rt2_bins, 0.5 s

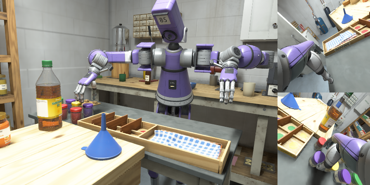R 493 -381 106, 0 0 -100, 96 -28 0, 69, tips 15 5 124, 21 89 126, 4 88 125, -12 89 121. L 492 268 162, 9 -1 -100, -99 11 -9, 96, tips 15 12 123, 21 -106 124, 4 -106 125, -12 -107 121. Base. Camera 1385 151 333, -94 -27 -18, -28 96 3

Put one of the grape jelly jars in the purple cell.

0 128 128 122 128 128 127 71 128 128 128 128 128 128 128 128 128 128 128 128 128 128 128 128 128 128 0 128 128 128 128 128 128 128 128 128 128 128 128 128 128 128
